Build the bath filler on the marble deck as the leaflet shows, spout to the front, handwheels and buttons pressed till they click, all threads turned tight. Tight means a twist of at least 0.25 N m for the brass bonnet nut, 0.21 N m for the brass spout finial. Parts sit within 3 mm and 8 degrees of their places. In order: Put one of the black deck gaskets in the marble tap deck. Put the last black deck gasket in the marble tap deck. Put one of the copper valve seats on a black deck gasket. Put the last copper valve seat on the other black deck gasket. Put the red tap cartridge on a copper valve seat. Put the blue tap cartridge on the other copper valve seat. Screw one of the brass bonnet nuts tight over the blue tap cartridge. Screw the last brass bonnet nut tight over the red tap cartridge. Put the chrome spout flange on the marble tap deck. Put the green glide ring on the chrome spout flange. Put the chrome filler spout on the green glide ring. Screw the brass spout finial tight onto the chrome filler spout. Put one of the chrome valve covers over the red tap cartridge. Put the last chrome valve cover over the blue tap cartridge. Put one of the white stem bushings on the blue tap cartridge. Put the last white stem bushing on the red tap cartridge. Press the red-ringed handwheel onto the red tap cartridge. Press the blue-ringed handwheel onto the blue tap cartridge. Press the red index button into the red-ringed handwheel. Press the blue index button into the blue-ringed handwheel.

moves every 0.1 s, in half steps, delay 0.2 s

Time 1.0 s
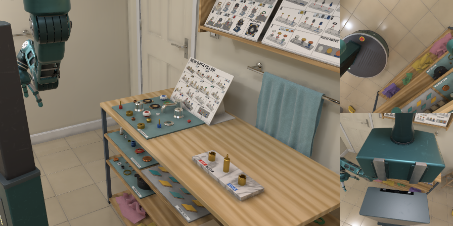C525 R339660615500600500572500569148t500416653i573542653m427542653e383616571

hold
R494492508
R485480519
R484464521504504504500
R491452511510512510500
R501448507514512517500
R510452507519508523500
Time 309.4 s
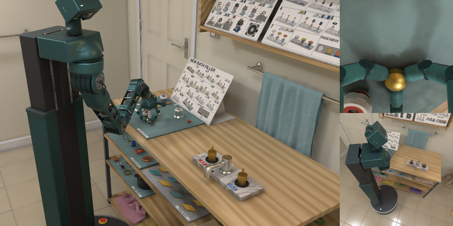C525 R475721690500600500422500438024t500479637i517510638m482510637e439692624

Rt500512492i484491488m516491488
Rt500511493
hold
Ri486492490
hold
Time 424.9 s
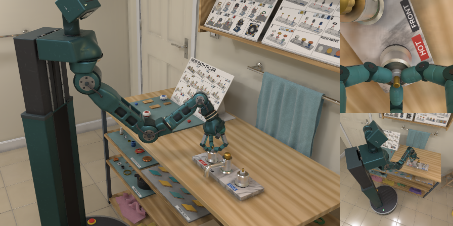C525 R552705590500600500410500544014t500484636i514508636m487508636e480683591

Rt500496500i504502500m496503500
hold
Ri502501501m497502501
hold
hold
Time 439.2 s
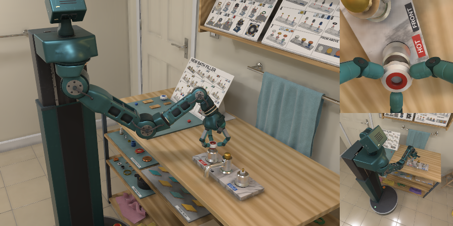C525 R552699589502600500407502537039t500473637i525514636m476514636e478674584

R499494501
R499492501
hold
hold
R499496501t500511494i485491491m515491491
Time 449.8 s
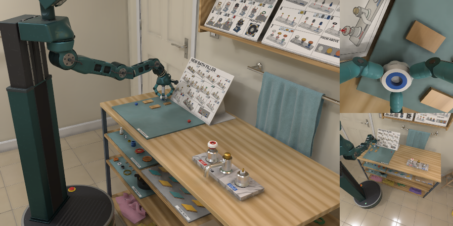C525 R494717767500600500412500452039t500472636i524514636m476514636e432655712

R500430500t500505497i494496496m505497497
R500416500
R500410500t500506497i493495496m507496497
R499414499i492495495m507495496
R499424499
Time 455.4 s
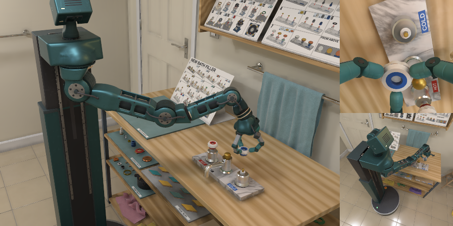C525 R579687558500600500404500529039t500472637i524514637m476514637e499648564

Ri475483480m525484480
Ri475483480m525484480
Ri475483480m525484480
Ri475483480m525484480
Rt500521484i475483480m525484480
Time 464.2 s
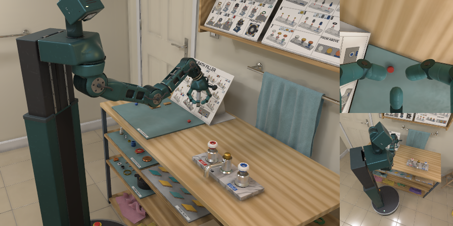C525 R540689679500600500409500460029t500477636i519511637m481511636e481657630

R502498496500502500500 B500500512
R504500496
R503500497
hold
hold
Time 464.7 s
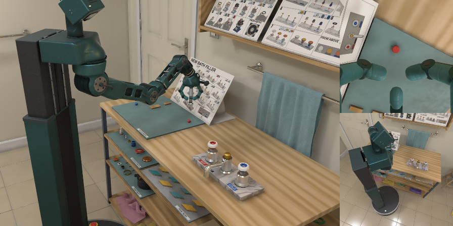C525 R532689689500600500412500453029t500477636i519511637m481511636e477657635

R499516501
R497536503
R496560504500498500500
R496570504
R494560503
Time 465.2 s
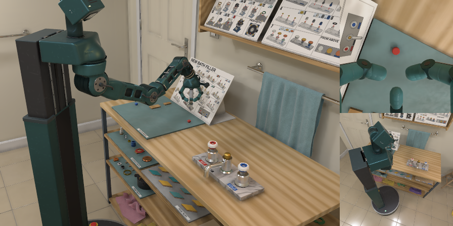C525 R532692689500600500412500453029t500477636i519511637m481511636e476659635

R497538503
R499516501
hold
hold
R499512501
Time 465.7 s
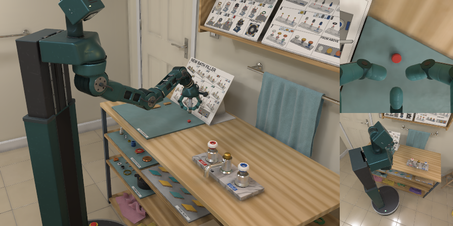C525 R531704690500600500412500452029t500477636i520511637m481511636e474663633

R499528501
R499548501500498500500
R500558500
R500552500
R501540499
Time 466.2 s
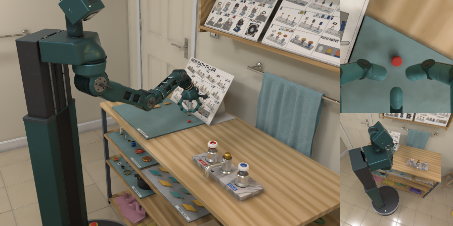C525 R531710690500600500412500452029t500477636i520511637m481511636e473665633

R501526499
R501518499
R500508500
hold
hold
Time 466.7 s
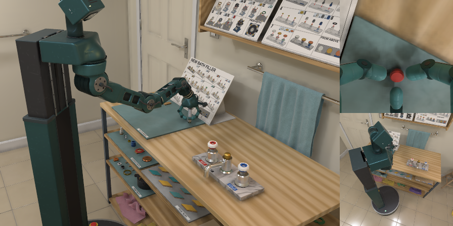C525 R531719690500600500412500452029t500477636i520511637m481511636e473666632

Rt500503500i497499500m502499500
Rt500506500i496497500m504498500
hold
Rt500504500i495497500m504497500
Rt500503500i495497500m504497500
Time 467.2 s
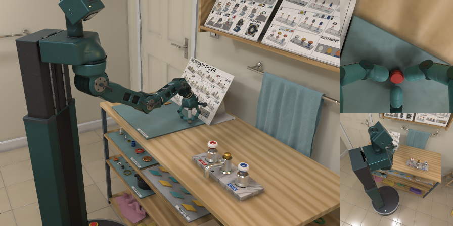C525 R531720690500600500412500452022t500481636i517510637m483510637e473667632

Rt500503500m504497500
Rt500504500i495497500m504497500
Rt500501499i497498498m503498498
Rt500506495i490495492m509495492
Rt500510491i485491486m515491486
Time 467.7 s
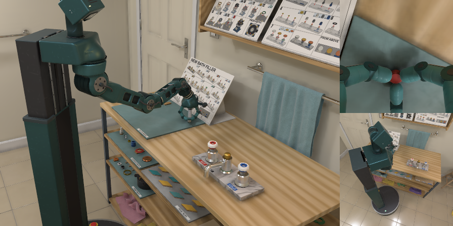C525 R531719690500600500412500452014t500484637i513507638m487508638e473667632

Rt500512491i483490484m517490485
Ri483490485
hold
hold
R500484500
R500464500
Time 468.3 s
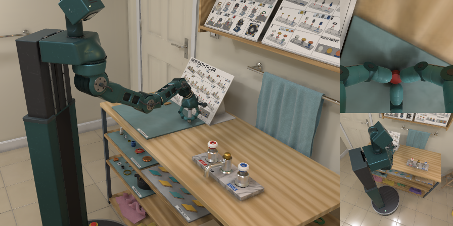C525 R531720690500600500412500452014t500484636i513507637m486508637e473667632

R500434500
R502412496500502500500
R505400479500504500500
R511406456500508500500
R516436424500516500500
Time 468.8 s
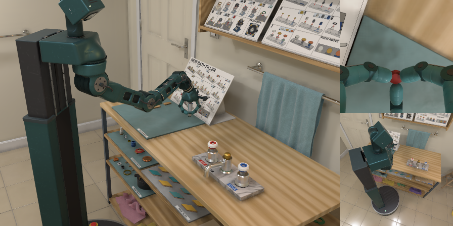C525 R531708690500600500412500452014t500484636i513507637m486508637e473665632

R521466400499522501500
R523488385499524501500
R526492382499526501500
R524496380499528501500
R526494382499528501500
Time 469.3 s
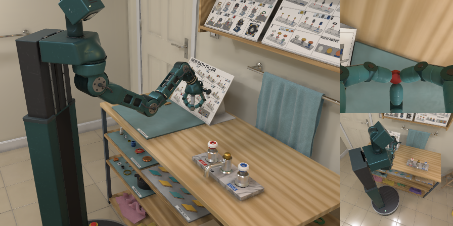C525 R535693671501600501406501465014t500484636i512507637m486508637e477670625

R526494382499528501500
R526494382499530501500
R524494383499530501500
R524494383499530501500
R523494385499530501500
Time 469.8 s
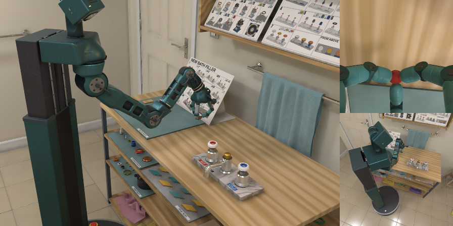C525 R541691640501600501401501490014t500484636i512507637m486508637e481677611

R524492386499530501500
R524492389499530501500
R524492392499530499500
R521494397499528499500
R519494407499526501500
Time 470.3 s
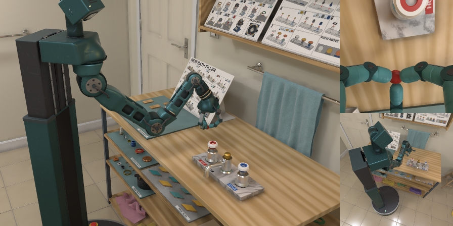C525 R547689611500600501401500517014t500484636i512507637m486508637e486678598

R514496431499520501500
R510496458500512500500
R505498482
hold
R500500500499500499500
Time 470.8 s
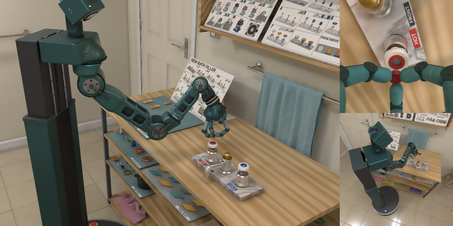C525 R552688590500600501407500536014t500484636i512507637m486508637e489677588

hold
hold
R497510500499500501500
R494520500
R496528501
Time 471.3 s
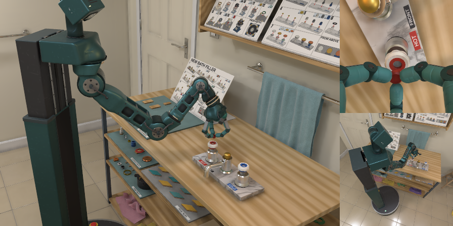C525 R552688589500600500407500536014t500484636i512507637m486508637e490677588

R499526501
R500524500
R500516500
R500510500
hold
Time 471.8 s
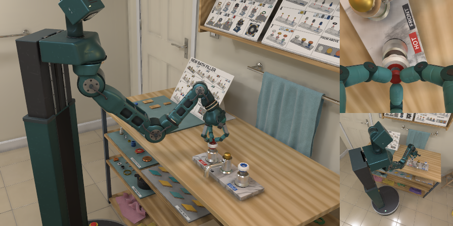C525 R551694590500600500407500536014t500484636i512507637m486508637e487680587

hold
hold
R500508500
R500516500
R499520499
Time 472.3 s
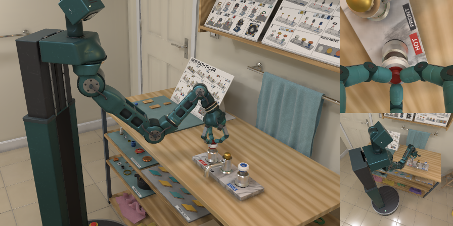C525 R551695589500600500407500536014t500484636i512507637m486508637e486681587

R499526499
R500524500
R500522500
R500514500
R500506500
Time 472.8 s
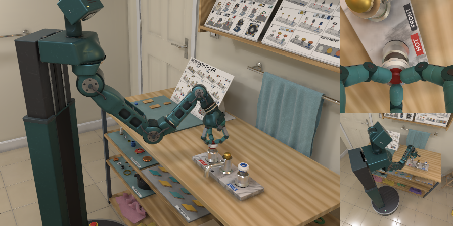C525 R551696589501600500407501536014t500484636i513507636m486508636e485682587

R500498500
R500494500
R500492500
hold
hold
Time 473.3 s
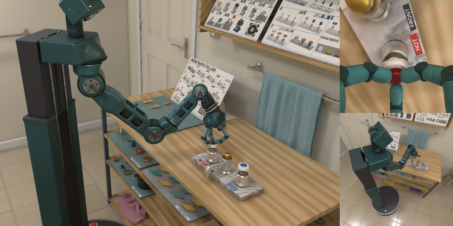C525 R551696589500600500407500536014t500484636i513507637m486508636e486681587

R500496500t500506496i491495493m509495494
R500500500t500500499i499500500m501500500
Rt500499500i501500500m499500500
Rt500498500i502501500m498501500
Rt500497500i503502500m497502500
Rt500496500i505503500m496502500
hold
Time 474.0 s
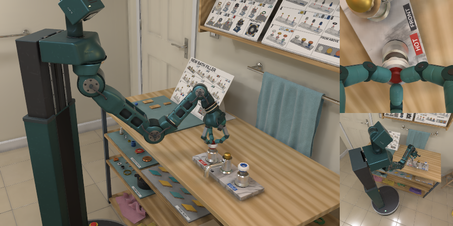C525 R551696589500600500407500536016t500483636i513508637m486508637e486681587

hold
R500492500t500499500i502501499m498501499
R500482500t500498500i502501499m498501499
R500470500m498501500
R500464500
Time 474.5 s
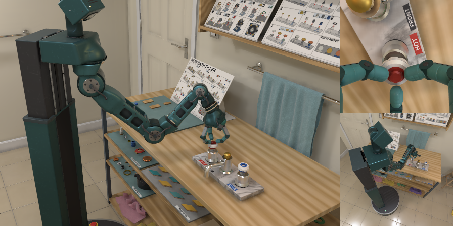C525 R551695589500600500407500536025t500479636i518510637m482510636e486681587

R500468500
R500480500
hold
R500498500
hold
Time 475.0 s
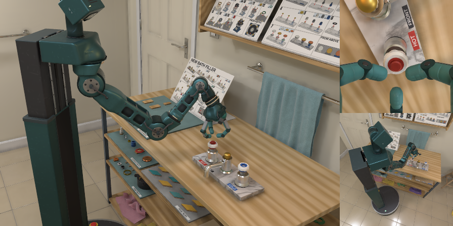C525 R551688589500600500407500536028t500478636i519511636m480511636e489677588

hold
B500500503
B500500509
B500500518
B500500529
B500500538
R500500503 B500500547
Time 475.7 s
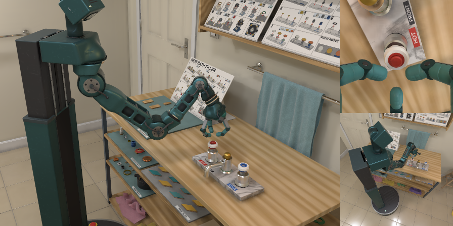C525 R551688593500600500406500534028t500478636i519511636m480511636e489677590

B500500555
B500500563
R499500501 B500500569
B500500574
R499500501 B500500578
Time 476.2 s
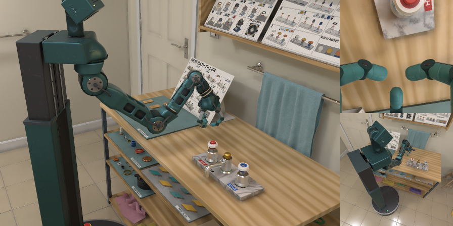C525 R547688618500600500401500517028t500478636i519511636m480511636e487677604

B500500582
B500500585
B500500587
B500500586
B500500585
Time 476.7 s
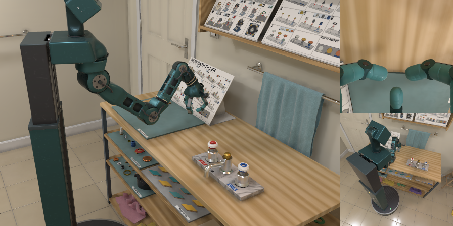C525 R531688656500600500401500489028t500478636i519511636m480511637e477677626

B500500581
B500500578
B500500574
B500500569
B500500561
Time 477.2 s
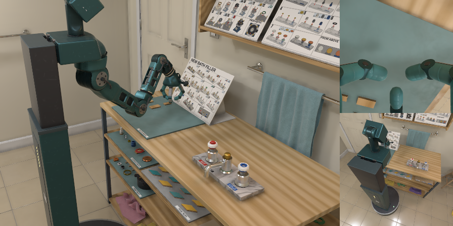C525 R503688689500600500408500460028t500478636i519511636m480511637e460677644

B500500553
B500500545
R501500499 B500500536
B500500527
B500500517
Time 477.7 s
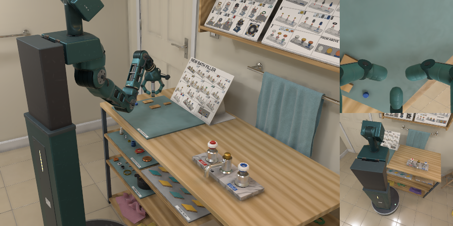C525 R478688707500600500419500442028t500478636i519511636m480511637e446677654

R504500499
hold
hold
hold
hold
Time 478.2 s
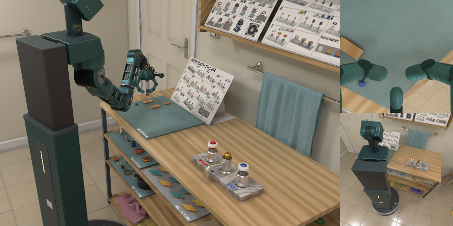C525 R471688711500600500422500437028t500478636i519511636m480511637e442677656

hold
R493504513500496500500
R485510528500492500500
R473518550500486500500
R463524571500480500500
R456526584501476501500
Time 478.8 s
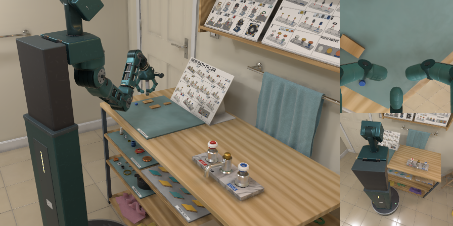C525 R470689713500600500424500435028t500478636i519511636m480511637e441677657

R454528588503476500500
R453530589503476500500
R454530588501478499500
R460532580501480499500
R466534566503482500500
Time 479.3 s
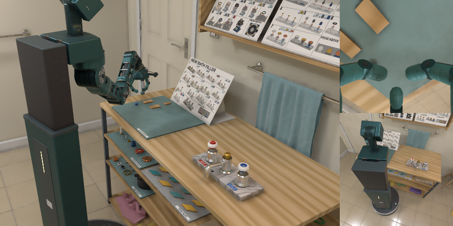C525 R460696734500600499438499422028t500478636i519511636m480511637e436670664

R479532539
R493526515
R500514503
hold
hold
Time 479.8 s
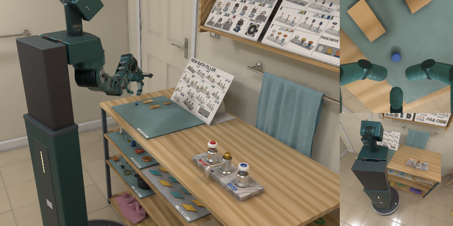C525 R452704747500600499448500415028t500478636i519511636m480511637e433662669

R500512500
R500528500500498500500
R501548499
R501558499
R500554497
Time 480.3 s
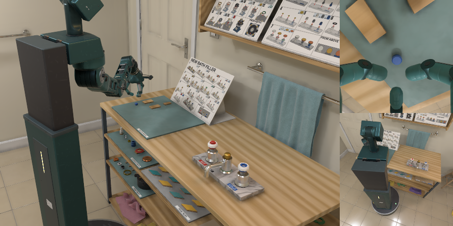C525 R452707747500600500448500415028t500478636i519511636m480511637e433664669

R500538500
R500526500
R500518500
hold
R500504500
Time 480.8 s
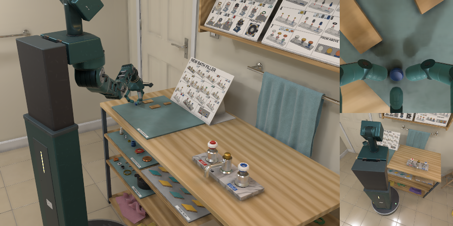C525 R453719747500600500448500414028t500478636i519511636m480511637e433666667

R500500500
Rt500505500i496498500m504497500
hold
Rt500505500i496498500m504497500
Rt500504500i496498500m505497500
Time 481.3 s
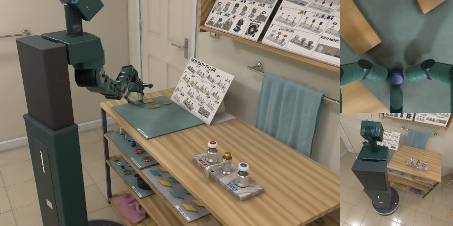C525 R453720747500600500448500414027t500479636i519511636m481511637e433666667

Ri496498500
Rt500503500i496498500m505497500
Rt500504500i498499500m502499500
Rt500503497i494497496m506496495
Rt500508494i488493491m512493490
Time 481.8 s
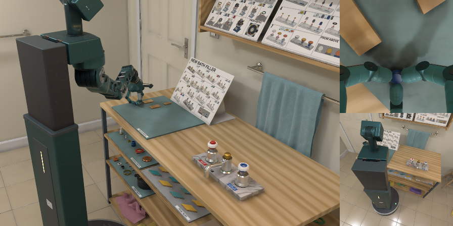C525 R453720747500600500448500414014t500485637i514508637m487508637e433666667

Rt500508493i487493490m513493489
hold
hold
R500486500
R500468500
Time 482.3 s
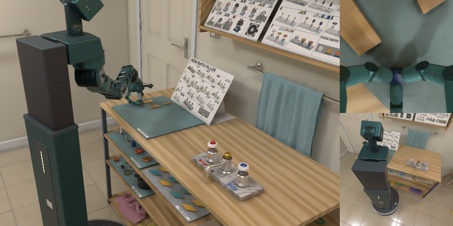C525 R453720747500600500448500414014t500485636i514508637m487507637e433666667

R500438500
R501416499
R507400490500502500500
R518402478500504500500t500509493i486492488m514492488
R538430450499510501500t500510493i484491487m516491487
